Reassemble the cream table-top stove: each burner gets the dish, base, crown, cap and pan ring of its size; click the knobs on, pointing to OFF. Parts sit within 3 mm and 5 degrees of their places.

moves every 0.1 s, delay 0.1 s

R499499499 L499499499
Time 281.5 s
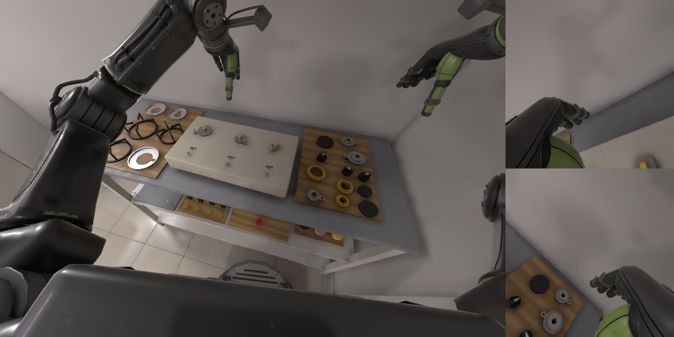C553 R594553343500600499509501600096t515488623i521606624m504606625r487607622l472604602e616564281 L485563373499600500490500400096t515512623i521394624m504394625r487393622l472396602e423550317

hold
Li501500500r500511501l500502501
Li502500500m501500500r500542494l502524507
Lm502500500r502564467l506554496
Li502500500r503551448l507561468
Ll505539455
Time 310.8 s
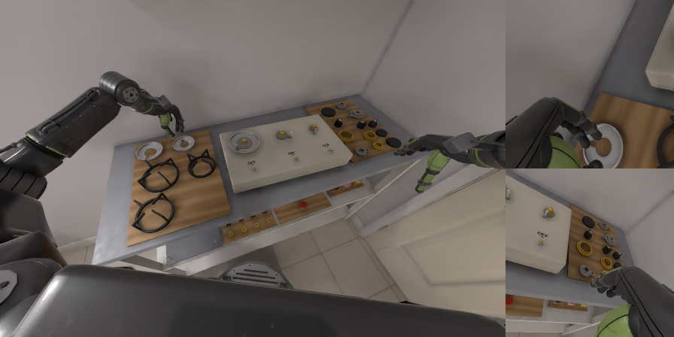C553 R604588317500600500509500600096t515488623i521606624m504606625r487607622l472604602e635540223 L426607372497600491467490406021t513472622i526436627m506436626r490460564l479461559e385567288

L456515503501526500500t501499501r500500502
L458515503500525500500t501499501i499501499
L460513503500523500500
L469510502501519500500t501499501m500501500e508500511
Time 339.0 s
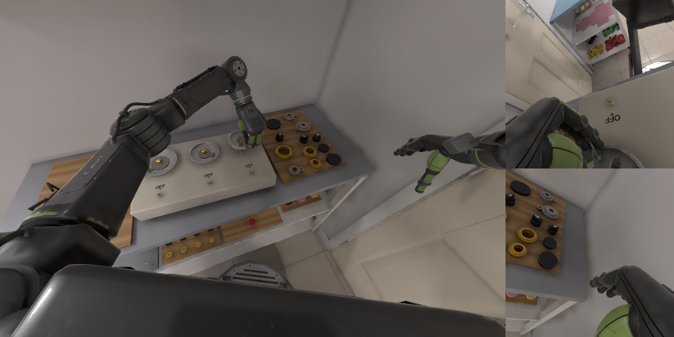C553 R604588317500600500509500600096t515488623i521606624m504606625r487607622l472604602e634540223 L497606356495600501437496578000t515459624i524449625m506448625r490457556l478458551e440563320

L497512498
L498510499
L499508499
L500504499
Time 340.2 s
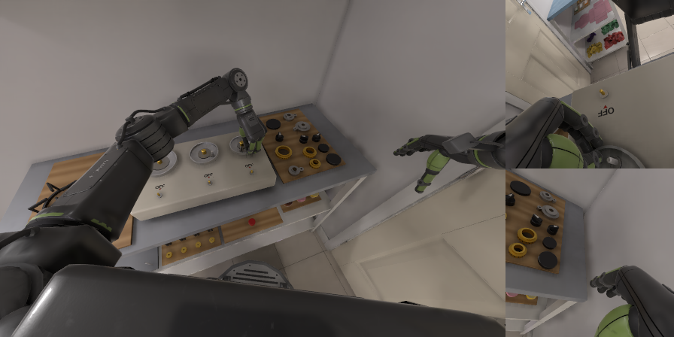C553 R604588317500600500509500600096t515488623i521606624m504606625r487607622l472604602e634540223 L496613356495600502437495578000t515461624i525446625m506446625r490457556l478458551e440566319

Lt500508500i499494500l501503503
Lt500507500r500502507l500501504
Lt500505500l500501503
Ri501500500r500492501l500499501 Lt500500501
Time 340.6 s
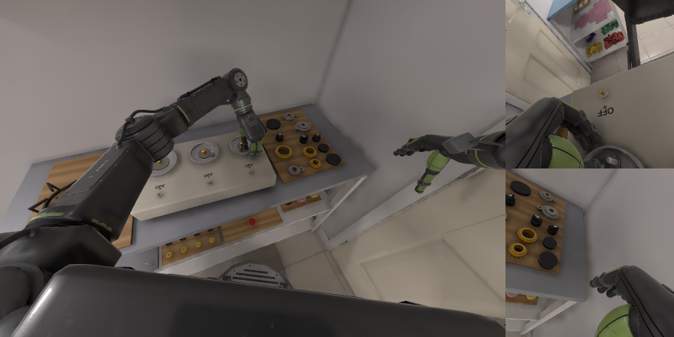C553 R604588317500600500509500600096t515488623i521606624m504606625r487607622l472604602e634540223 L496613356495600502437495578015t515469624i524439625m506439625r490459561l478460555e440566319

Ri502500500m501500500r500462496l502480507 Lr500500502l500500502
Ri502500500m502500500r502437471l505448498 Lt500497500r500500502l500500502
Rm502500500r502446450l507437471 Lr500500502
Rr502473451l505458452 Lr500500502l501500502
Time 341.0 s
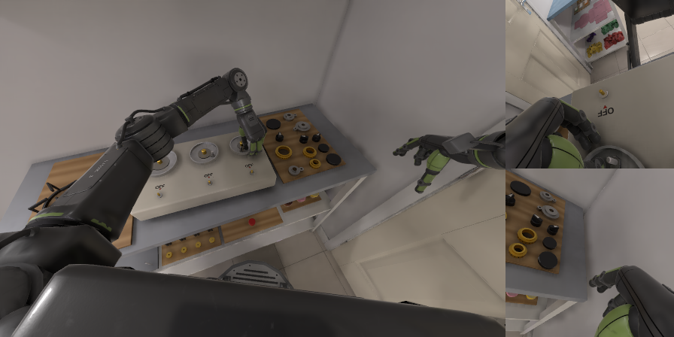C553 R604588317500600500509500600096t515488623i523605624m505606625r488553606l475566607e634540223 L496613356495600502437495578015t515469625i524439625m506439625r490460564l478461557e440566319

Rr501495473l502487461 Lt500498500
Rl500501482 Ll501500502
Rr500501497l500501496 Lt500499500l500500501
Rt500511501i501485501m500488500l501500498 L499495499
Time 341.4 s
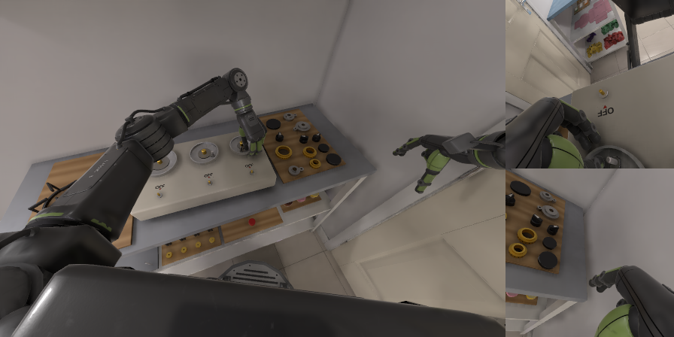C553 R604588317500600500509500600096t515488623i523606624m506606625r490540568l478539561e634540223 L496613356495600502437495578013t515467624i524439625m506439625r490460566l479461559e440566319

Rt500512501 L499486499
Rt500513501i500487500m500488500 L496475498500496500500
Rt500505500m500495500 L490466497500490499500e479485500
Rt500506500i500497500m500495500 L479467495500481499500e463489497
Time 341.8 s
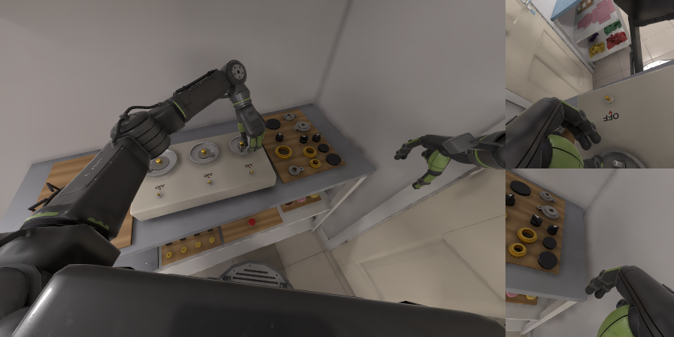C553 R604588317500600500509500600076t515501624i524590625m506593625r490540566l479539560e634540223 L495606355494600502434495575013t515467624i524439625m506439625r490460566l479461559e439564320

Rm500495500 L469475492500473499500
Rt500508500i500495500r500500499l500500499 L462484490500469499500
Rt500501500i500499500r501500500l500500499 L459488490500468499500
Ri500501500l500501500 L460489490499467499500
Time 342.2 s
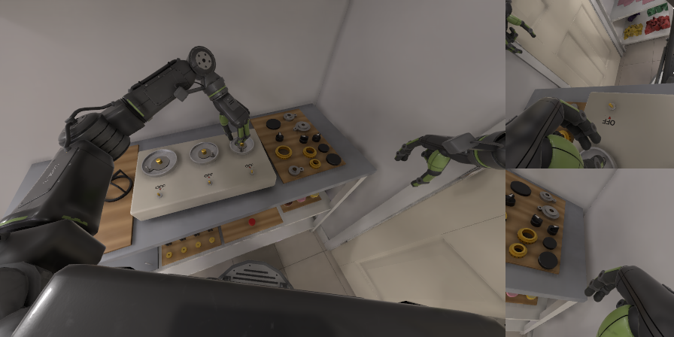C553 R604588317500600500509500600065t515507624i524586625m506588625r490540566l479539559e634539223 L483596352495600500410496544013t515467624i524439625m506439625r490460566l479461559e418562315

Rt500498500l500500501 L460490490499467499500
L460491490500468499500e451494465
Rr499500500 L460493490501468499500e454490462
L460493490500467499500
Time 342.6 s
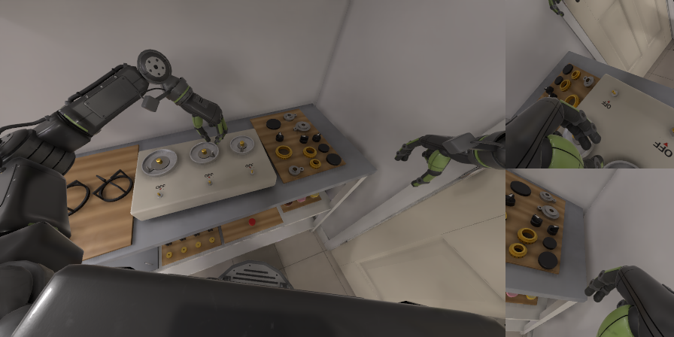C553 R604588317500600500509500600067t515506624i524588625m506588625r491540566l479539560e634539223 L466593348497600498400497496013t515467624i524439625m506439625r490460566l479461559e395561301

L459493489500467499500
L459493489500468499500
L460494490501468500500
L460494490501467500500
